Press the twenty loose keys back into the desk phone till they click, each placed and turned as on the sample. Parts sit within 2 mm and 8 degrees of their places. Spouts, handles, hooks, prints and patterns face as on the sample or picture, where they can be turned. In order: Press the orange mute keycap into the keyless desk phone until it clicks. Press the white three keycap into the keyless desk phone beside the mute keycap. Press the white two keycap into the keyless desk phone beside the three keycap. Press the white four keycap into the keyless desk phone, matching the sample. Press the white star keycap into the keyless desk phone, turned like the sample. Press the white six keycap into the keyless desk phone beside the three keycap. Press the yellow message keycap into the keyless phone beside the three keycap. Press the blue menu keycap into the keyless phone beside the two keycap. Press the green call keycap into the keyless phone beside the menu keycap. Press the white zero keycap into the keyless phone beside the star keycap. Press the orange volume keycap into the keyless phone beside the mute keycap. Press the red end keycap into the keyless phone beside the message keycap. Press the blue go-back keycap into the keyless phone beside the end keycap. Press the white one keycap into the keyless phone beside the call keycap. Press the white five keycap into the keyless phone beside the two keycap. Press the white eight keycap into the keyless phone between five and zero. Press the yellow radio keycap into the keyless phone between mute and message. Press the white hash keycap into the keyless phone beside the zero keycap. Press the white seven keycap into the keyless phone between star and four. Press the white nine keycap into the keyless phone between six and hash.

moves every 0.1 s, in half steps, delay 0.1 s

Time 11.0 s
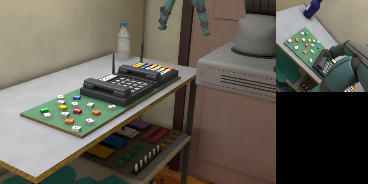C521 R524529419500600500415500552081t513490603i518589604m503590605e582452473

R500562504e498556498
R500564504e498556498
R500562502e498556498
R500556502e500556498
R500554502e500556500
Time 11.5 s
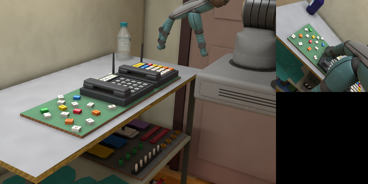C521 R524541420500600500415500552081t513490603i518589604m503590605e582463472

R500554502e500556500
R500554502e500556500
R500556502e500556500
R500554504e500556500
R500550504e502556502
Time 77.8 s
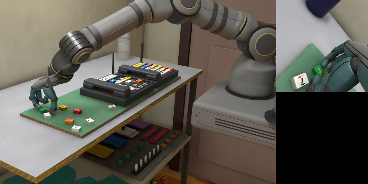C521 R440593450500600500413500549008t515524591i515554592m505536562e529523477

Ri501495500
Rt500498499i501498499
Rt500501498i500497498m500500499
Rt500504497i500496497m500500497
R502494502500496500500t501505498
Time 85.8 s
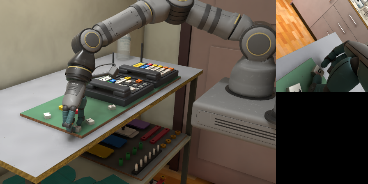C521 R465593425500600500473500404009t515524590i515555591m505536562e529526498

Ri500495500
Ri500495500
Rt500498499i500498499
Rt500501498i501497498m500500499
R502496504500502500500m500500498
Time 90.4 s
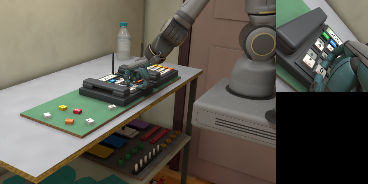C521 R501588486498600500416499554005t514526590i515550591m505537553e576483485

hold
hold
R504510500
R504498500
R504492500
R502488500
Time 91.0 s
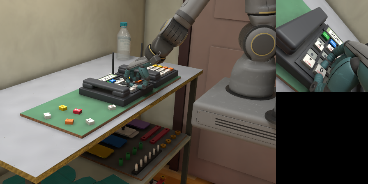C521 R501588486499600500416499554005t514526590i515550591m505537553e576483485

hold
R500492502
hold
hold
hold
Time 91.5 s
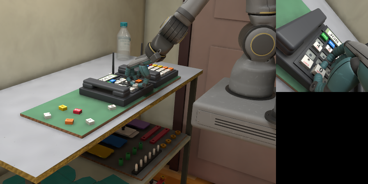C521 R501587486500600500416500554004t515526591i515550592m505537553e578483485

R500502502
R500504502
hold
R502502504500502500500
R502504504
R502508504
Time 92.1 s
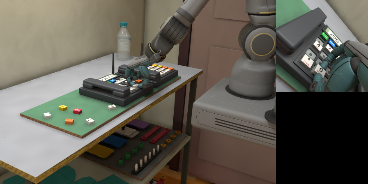C521 R501587486500600500416500554004t515526591i515550592m505537553e577483485

hold
hold
hold
hold
R502496502
R502490502
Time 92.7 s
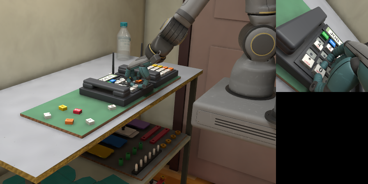C521 R501588486500600500416500554004t515526591i515549592m505537553e577483485

R502490500500494500500
R502492498500490500500
R502496498500490500500
hold
R500502502
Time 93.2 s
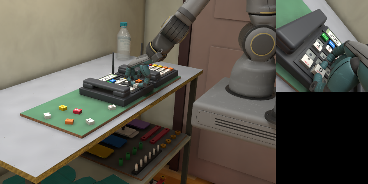C521 R502587486500600500414500551004t515526591i515549592m505537553e579483485

R500506502
hold
R500504500
hold
hold
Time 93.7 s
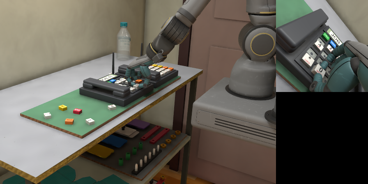C521 R502587486500600500414500550004t515526591i515549592m505537553e578483485

hold
R500498502t501516491i503485490
R500496502t500506497i501494497
R498490502t500499500i500501500
R498484502t500498500
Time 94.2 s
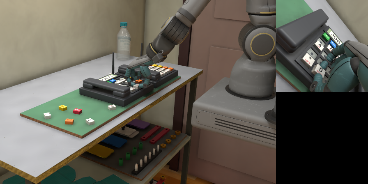C521 R502587485500600500414500550005t514526591i515550592m505537553e578483485

R498486502t501497500i500502500
Rt500498500i499502500
hold
Ri500502500m500500502
Rt500502500m500500505
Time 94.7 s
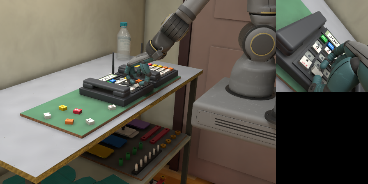C521 R502585485500600500414500550009t515523591i515552592m505537553e580482484

Rm500500506
Ri500500499m500500505
Rm500500505
R498498502
R498496502
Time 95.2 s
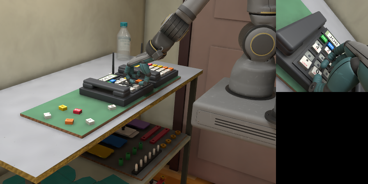C521 R502585485500600500414500550007t515525591i515553591m505537560e580482484

R498494504m500500501
hold
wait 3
Rt500498499i500502500
R500502500
R500504500
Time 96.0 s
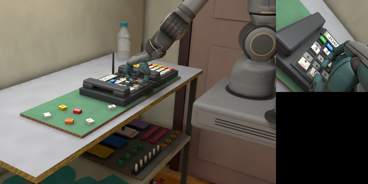C521 R501584486500600500414500550007t515525591i515554591m506537562e580482484

R500508500500502500500t500499500
R500508500
R500510500500504500500
hold
hold
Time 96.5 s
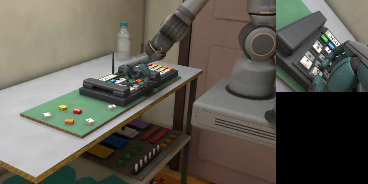C521 R501586485500600500414500551010t515524590i515555591m505537562e579483484

R500502502
hold
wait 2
Rt500504500i500495500
hold
Ri500495500
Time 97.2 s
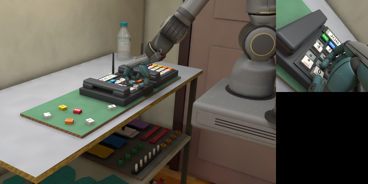C521 R501587485500600500414500552009t515524590i515554591m505537562e578483485

Rt500503500i501495500
Rt499497500i500497500
Rt500500499i501498499
Rt500503498i500497497m500500498
Rt500503499m500500497
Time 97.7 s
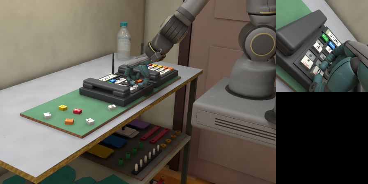C521 R501586486500600500415500552005t514525590i515549592m506537562e578483485

Rt501504499i501496498
Ri501495498m500500497
Rt501505498i501494498
R500496502t501506498m500500497
Ri501493497
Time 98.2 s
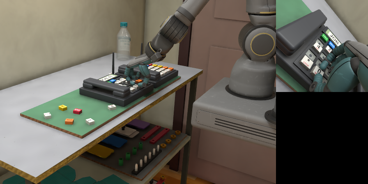C521 R501586486500600500415500552005t515526590i515549591m506537558e578483485

R500494502m500500497
R500494500
hold
Rt500507497i501494497m500501498
R500498502
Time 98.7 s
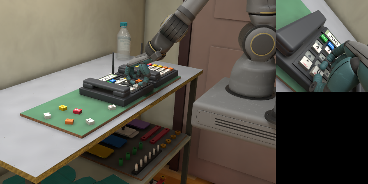C521 R501586485500600500415500552005t515526591i515549592m506537554e579483484

hold
hold
R500500504498494500500
R498500504498488500500
R498500504500488500500
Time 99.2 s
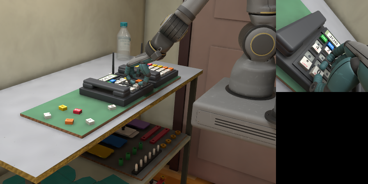C521 R501586485500600500414500551005t514526591i515549592m506538553e579482484

hold
R500502502
R500506502
hold
hold
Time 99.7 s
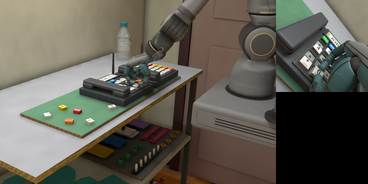C521 R501586486500600500412500547005t514526591i515549592m506538553e579482485

hold
hold
Rt501506497i501496498
R500496502t500502499i500499499
R500494502t500499500i500501500
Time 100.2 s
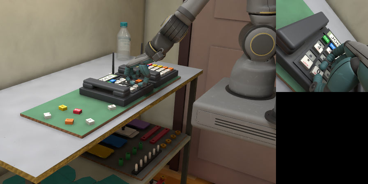C521 R501586486500600500412500547005t515526591i515549592m506538553e579483485

R500492500t500498500
Rt500497500i500502500
Rt500499500i500504500m500499503
R500498500t500501500m500499506
Rt500502500m500498506
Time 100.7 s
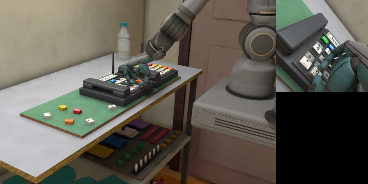C521 R501585486500600500412500547008t515524591i515551591m506538553e580482485

Rm500499506
hold
Rt500505500i500495500m500501503
R500502502
R500504502i500495500
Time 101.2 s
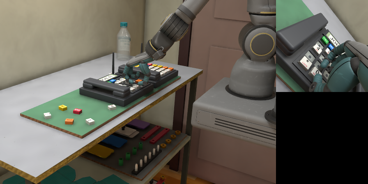C521 R501585486500600500412500547006t515526591i515553592m506536561e580482485

R500508502t500503500i501495500
R500512502i501495500
R500516502t500503500i501495500
R500520502t500503500i500496500
R502524500
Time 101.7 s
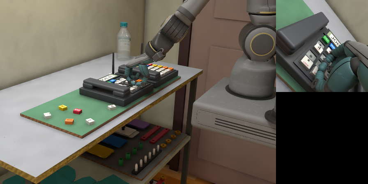C521 R501586486499600500412499547000t515532590i516544591m506537562e579483485

R502524500t500502501
hold
R502522500i500500502
hold
hold
hold
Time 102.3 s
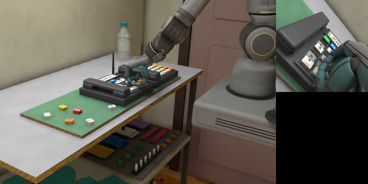C521 R501587486498600500412499547000t514534588i517543589m506537562e578483485

R502500500t501492503i498512503
R500482500t501485503i497519503
R495464494500498498500t500482503i496521502
R486454481500494498500t500484502i497516501
R462460455500486500500t500497500i500501500
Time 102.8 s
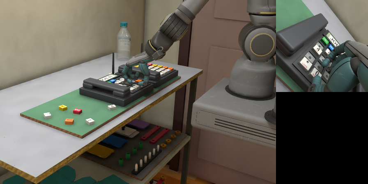C521 R501584485500600500411500546016t515520591i514561592m506537562e580483485

R436476426500480500500t500503499i501495500
R414490399500472500500t500505499
R401496381498468500500
R394498375498466500500
R392500373498466500500e392544497
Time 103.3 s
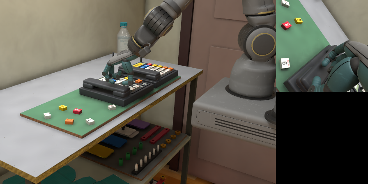C521 R486580468500600500405500531014t515521590i514558592m506537562e572484484

R390500371498464502500e392554493
R392500373498466502500e395564489
R401502383500468502500
R416510401500474502500
R441526431500480502500
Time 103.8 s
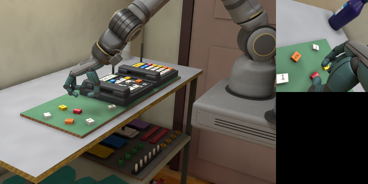C521 R465580442501600500400501509013t514521590i514558592m506537562e550495482

R465544461
R483556485
R494558496
R498548498
R500532500
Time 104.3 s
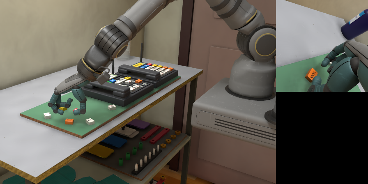C521 R459590435500600501400500502013t514521590i514558592m506537562e541504478

hold
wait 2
R502500502
hold
hold
Rt500502500i500495500
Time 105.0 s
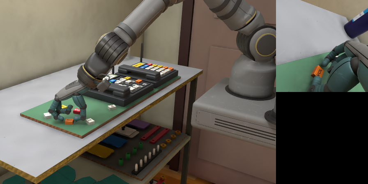C521 R459593435500600500400500502013t514521590i514558592m506537562e540505477

hold
Rt500502500i500495500
Rt500503500i501495500
Rt500503500i501495500
Rt500499499i500499499
Rt500502499i500497498m500500499
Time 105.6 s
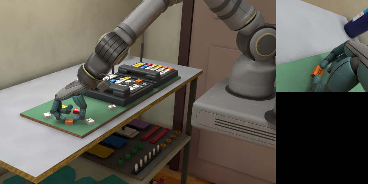C521 R459593435500600500400500502008t514524591i515552592m506537562e540505477

Rt500503498m500500497
R502496504498502500500i501496499
R505488510498508500500t501504498i501495498m500500497
R518470524500522500500m500500497
R534448545500542500500t500505498i501493497
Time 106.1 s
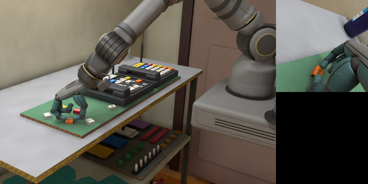C521 R460592435500600500400500503008t515524590i515552592m506537559e541505477

R551432564500562500500t500506498m500500497
R564428580500576500500
R571438586500586500500
R575460590502590500500i501492496m500500498
R577478593502592498500
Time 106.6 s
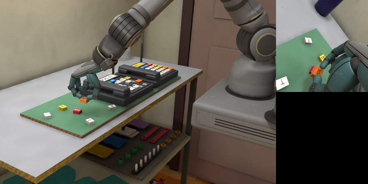C521 R469581447500600499409500542008t515524591i515552592m506537556e551495477

R577490593502592498500
R576496595500592498500m500501498
R576498595500592498500
R576500595500592498500
R575498592502592498500
